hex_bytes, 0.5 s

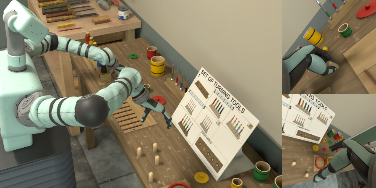R 53 881 1052, 0 100 0, 97 0 -26, 81, tips 13 -10 103, 18 89 104, 3 90 105. L -93 1113 1680, 0 100 0, -86 0 -51, 11, tips 13 -28 105, 20 -50 105, 5 -51 105. Base. Camera 1146, 0 58 81, 100 0 0

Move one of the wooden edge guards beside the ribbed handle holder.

800800800800800800000800800800800800800800800800802806826800800800CC37F58A582380E78D81680278981C800800800
